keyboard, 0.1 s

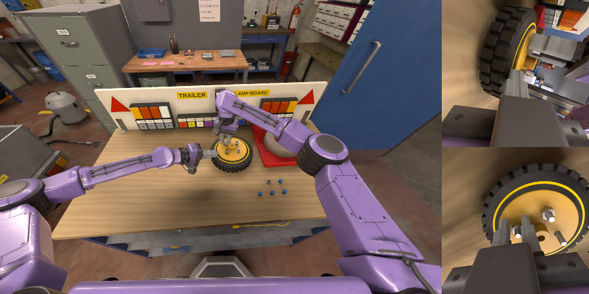R 23 495 481, 0 100 0, 96 0 -29, 21. L -30 502 413, 85 36 38, 33 -93 15, 0. Base. Head -1 48. Camera 569, 0 74 67, 100 0 0

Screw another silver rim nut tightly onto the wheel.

R> a1 q5 x1
